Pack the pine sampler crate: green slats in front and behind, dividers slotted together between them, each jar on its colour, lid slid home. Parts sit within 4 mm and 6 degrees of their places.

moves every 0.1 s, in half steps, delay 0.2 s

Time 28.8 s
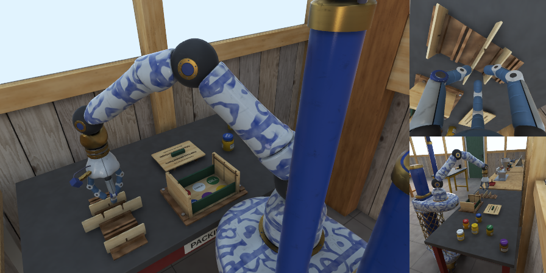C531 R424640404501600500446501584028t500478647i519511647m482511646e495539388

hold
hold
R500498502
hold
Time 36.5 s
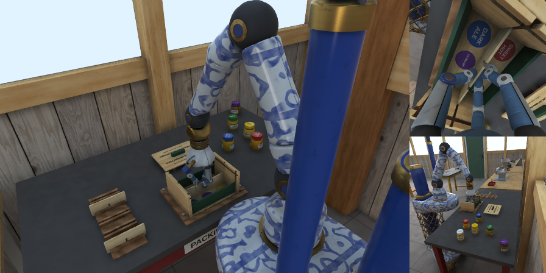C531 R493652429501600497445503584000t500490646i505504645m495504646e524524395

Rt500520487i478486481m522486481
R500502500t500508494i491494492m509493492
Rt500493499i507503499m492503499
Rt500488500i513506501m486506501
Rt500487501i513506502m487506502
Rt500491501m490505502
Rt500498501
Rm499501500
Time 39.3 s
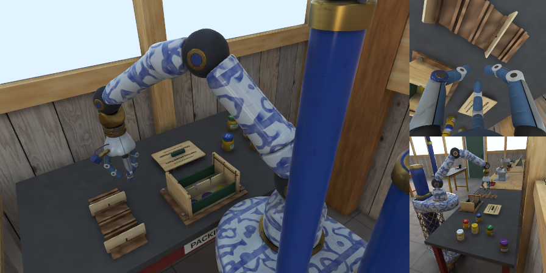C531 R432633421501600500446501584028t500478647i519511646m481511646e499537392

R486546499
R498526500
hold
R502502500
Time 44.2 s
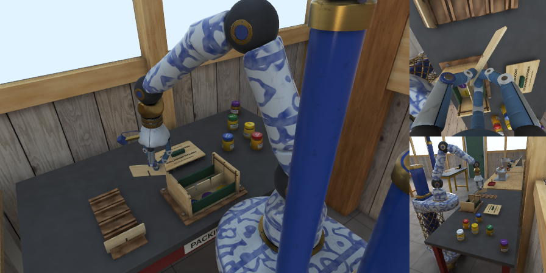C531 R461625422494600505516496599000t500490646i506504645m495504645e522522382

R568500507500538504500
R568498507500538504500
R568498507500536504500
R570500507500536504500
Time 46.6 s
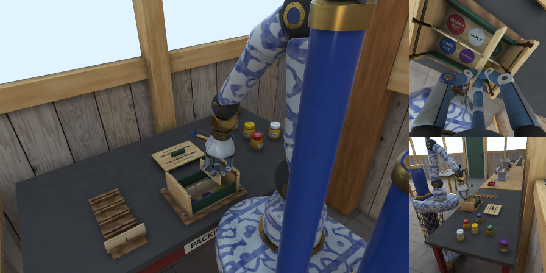C531 R505638426488599511584504555000t500490646i506504645m495504645e545516375

R489500517 B490500500
R487500519 B488500500
R487500519 B487500500
R489498517 B489500500
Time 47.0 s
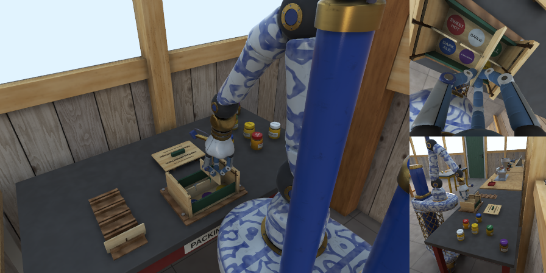C531 R504638427489599511584504555000t500490646i506504645m495504645e544517375

R491498513 B492500500
R495500508
hold
hold
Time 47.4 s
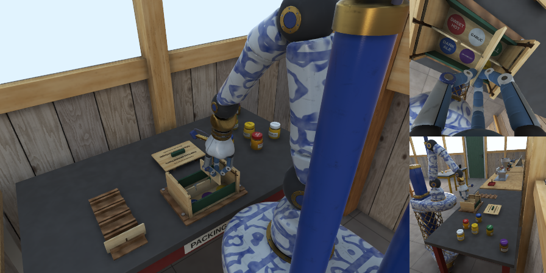C531 R505638426489599511584504555000t500490646i506504645m495504645e543517373

hold
hold
hold
hold
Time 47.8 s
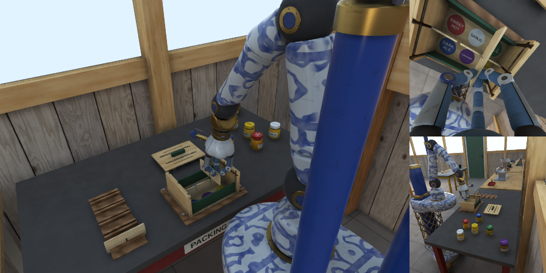C531 R505638426488599511584504555000t500490646i506504645m495504645e543517373

hold
R502504498504500500500
R502510496506500502500
R502514496
R502514498502500500500
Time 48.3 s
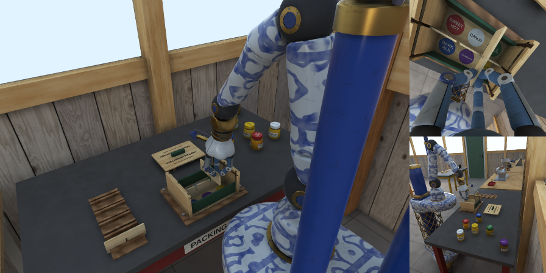C531 R505639426488598513584503555000t500490646i506504645m495504645e543517373

R500518500502500500500
R500522498
R500526500
R502528500
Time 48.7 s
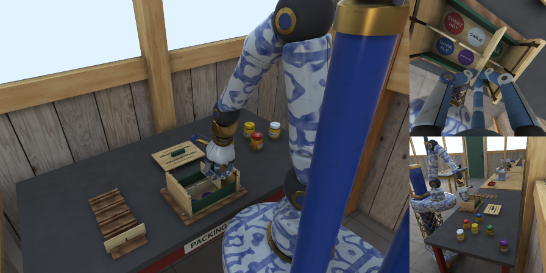C531 R505642426488598515584502555000t500490646i506504645m495504645e542517374

R502528500
R500526500
R500522500
R500518498
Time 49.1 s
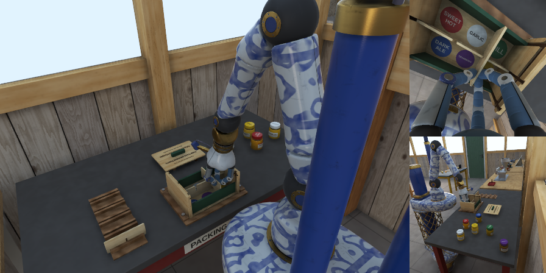C531 R505648426488598515584502555000t500490646i506504645m495504645e537519378

hold
R502504498
Rm524484479
R500504500
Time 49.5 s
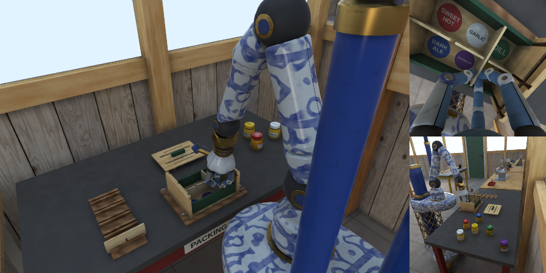C531 R505651426488598515584502555000t500490646i506504645m496504645e534520380

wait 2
Rt500517490i480488486m519488485
R500506500t500506497i493496496m507496496
Rt500499500i501500500m499500500
Rt500499500i501501500m499501500
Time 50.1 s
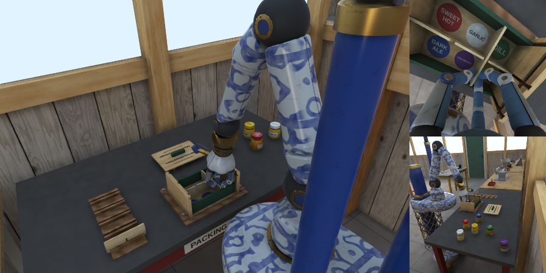C531 R505651426488598515584502555000t500490646i506504645m496504645e534520381

Rt500499500m498501500
Rt500499499i501501499m497502500
Rt500496499i503503499m491505501
Rt500495499i504503500m487506502
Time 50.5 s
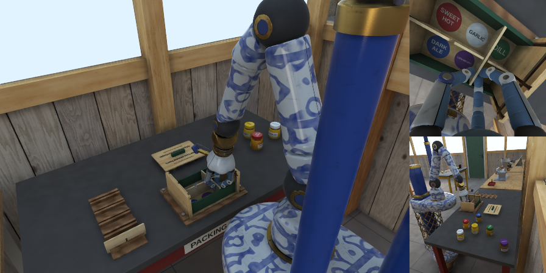C531 R505651426488598515584502555004t500487647i509505646m496504644e534520381

Rt500494500i504503501m485507504
Rt500498500m483508505
Rt500501500i502501501m481509506
R502502496t500502500m480510506
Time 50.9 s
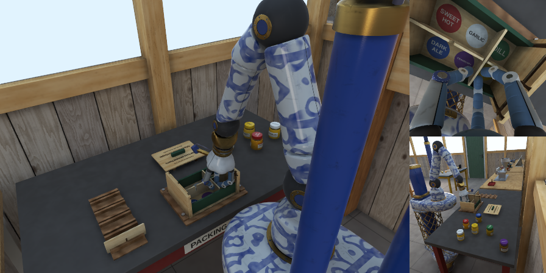C531 R505651426488598515584502555012t500481646i513508646m494504642e534520381

R505484492i501500500m479510507
R507460490i501500500m480509506
R501430490500498502500m484507505
R491412489500492500500m492503503
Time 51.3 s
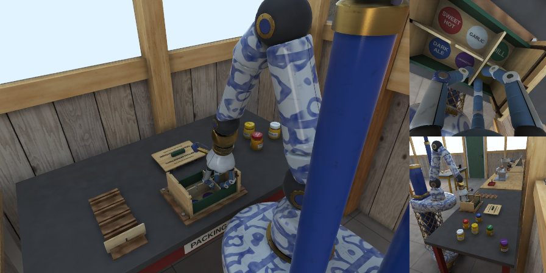C531 R505649426488598515584502555021t500482646i515509646m483511646e535520379

R473426482500480496500m507496499
R458454473501470492500m512494497
R448478466501464490500m512494497
R448492464501462492500
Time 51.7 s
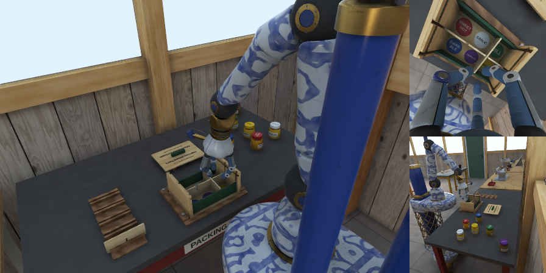C531 R502634422488598514578501562026t500482646i515509646m475513649e548516370

R448498464501460492500
R448498466500460494500
R448500466498462494500
R448500466498462494500
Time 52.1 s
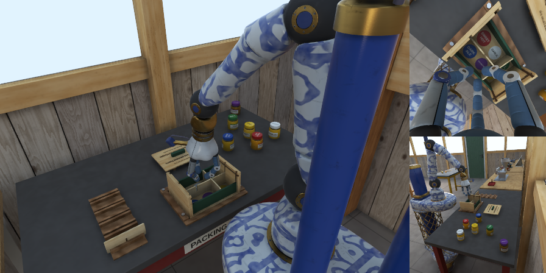C531 R491632415491599512558496582020t500482646i515509646m484509647e545517369

R448500464498462494500
R448500464498462494500
R448500464498462494500
R448500466498462496500
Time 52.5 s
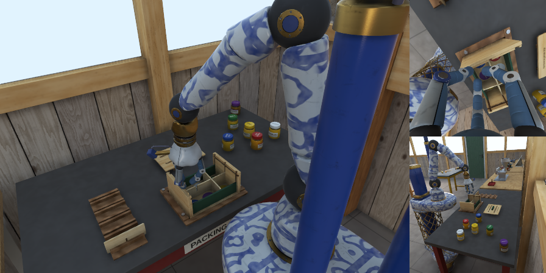C531 R480632408493599509533494594019t500482646i515509646m485509647e539517370

R448500466498462496500
R448500466498462496500
R448500464496462496500
R448500466496462496500
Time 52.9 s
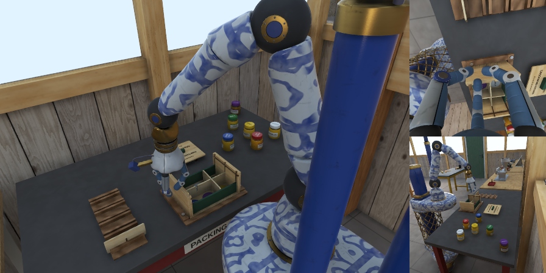C531 R469632401495600506505494600019t500482646i515509646m485509647e531519371

R448500466496462496500
R448502466496462496500
R448504464496462498500
R448510464496462498500
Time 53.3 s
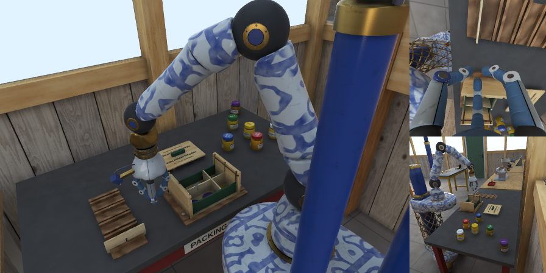C531 R458632394498600503478496597019t500482646i515509646m485509647e524522372

R452530467498464498500
R456550471498466498500
R471556482498478500500
R486548493498490500500
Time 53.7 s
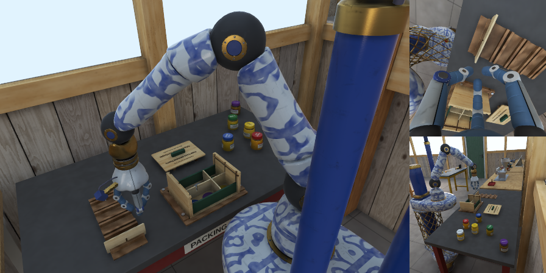C531 R448636386500600501452499588019t500482646i515509646m485509647e514526373

R498528498
hold
hold
hold
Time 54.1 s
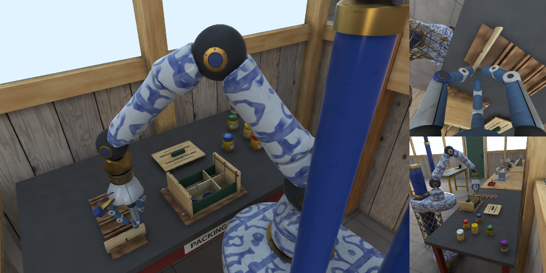C531 R445645385501600500446500584019t500482646i515509646m485509647e507531374

R500500500
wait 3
R500514498t500498500i502501500m498501500
R502528496
R500532498
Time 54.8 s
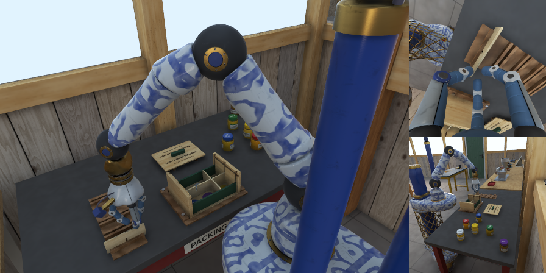C531 R445645385500600500446500584019t500482646i515509646m485509647e507531374

R502526500500498502500
R500516500
R502506498500500500500
hold
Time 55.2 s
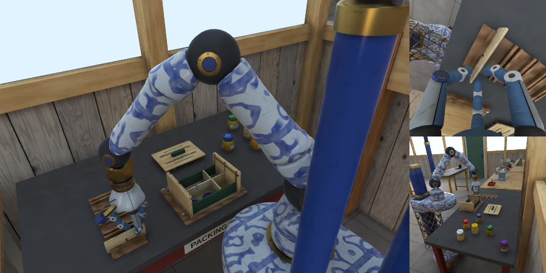C531 R445650384500600500446500584023t500480646i517510647m483510647e504533375

hold
R500500502t500502500i498499500m502499500
Rt500504500i496498500m504498500
Rt500504500m504498500
